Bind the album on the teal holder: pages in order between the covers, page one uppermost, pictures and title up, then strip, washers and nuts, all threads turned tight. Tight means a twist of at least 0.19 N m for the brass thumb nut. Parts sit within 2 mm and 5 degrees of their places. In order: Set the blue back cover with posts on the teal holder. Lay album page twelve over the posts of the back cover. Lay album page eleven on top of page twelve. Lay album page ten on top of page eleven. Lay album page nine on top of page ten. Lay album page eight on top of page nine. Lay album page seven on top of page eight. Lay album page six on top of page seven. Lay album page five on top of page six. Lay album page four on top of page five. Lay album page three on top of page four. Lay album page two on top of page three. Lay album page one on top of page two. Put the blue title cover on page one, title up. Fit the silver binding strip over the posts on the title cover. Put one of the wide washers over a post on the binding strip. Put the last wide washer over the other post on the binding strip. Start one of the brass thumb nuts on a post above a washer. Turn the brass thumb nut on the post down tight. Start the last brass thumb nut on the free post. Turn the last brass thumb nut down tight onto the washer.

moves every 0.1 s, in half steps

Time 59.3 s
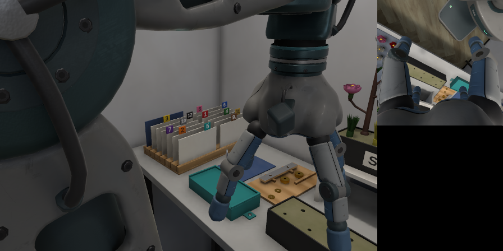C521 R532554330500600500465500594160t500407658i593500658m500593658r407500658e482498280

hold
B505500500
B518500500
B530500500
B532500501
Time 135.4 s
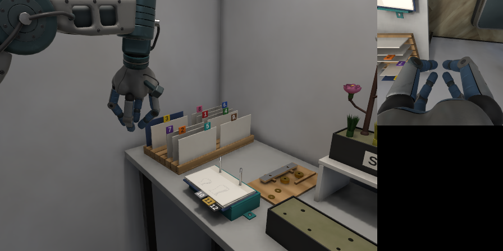C521 R464565429484597520402482507024t500479658i521500657m500522658r478500658e439499360

hold
hold
B503500500
B510500500
B521500500
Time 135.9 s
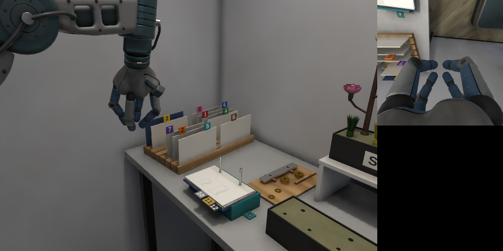C521 R465565431484597520402482507024t500479658i521500657m500522658r478500658e441499361

B531500499
B540500499
B548500499
B554500499
B559500499
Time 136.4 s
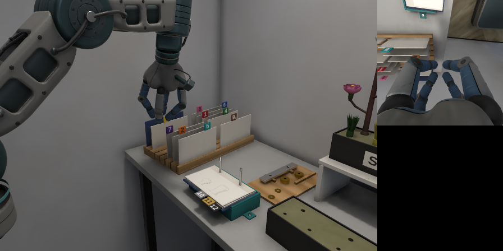C521 R484565445484597520402482507024t500479658i521500657m500522658r478500658e459499375

B564500499
B566500499
B566500500
B565500500
B563500500
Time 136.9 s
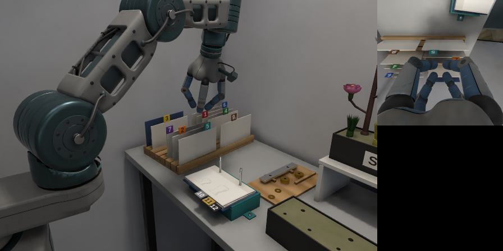C521 R513565467484597520402482507024t500479658i521500657m500522658r478500658e488499397

B558500500
B552500500
B545500500
B537500500
B527500500
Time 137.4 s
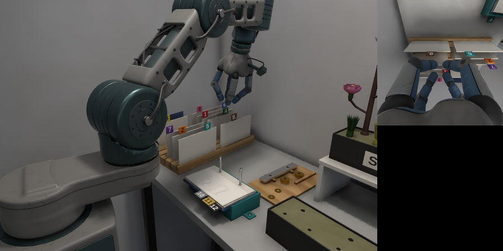C521 R535565484483597520402482507024t500479658i521500657m500522658r478500658e510499414

B517500500
B508500500
hold
hold
hold
